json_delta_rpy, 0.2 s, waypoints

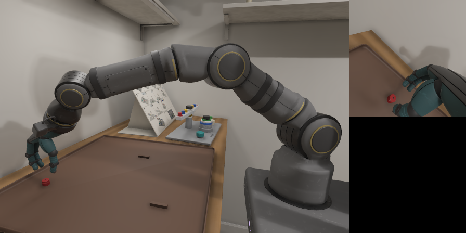R 658 195 52, 0 0 -100, 100 -9 0, 36, tips 12 15 104, 20 63 105, 5 64 105. Base. Camera 248 519 283, 26 -94 -23, -96 -27 3

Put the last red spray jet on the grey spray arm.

{"arm": {"position": {"x": 1.7, "y": 2.6, "z": -5.6}, "rotation": {"roll": 0.4, "pitch": -0.1, "yaw": 0.0}, "thumb": {"thumb_x": 0.1, "thumb_y": -0.1, "thumb_z": -0.3}, "index": {"index_x": 0.0, "index_y": -0.1, "index_z": 0.0}, "middle": {"middle_x": 0.0, "middle_y": 0.1, "middle_z": 0.0}}, "base": {"forward": 0.0, "left": -0.1, "turn_left": 0.0}}
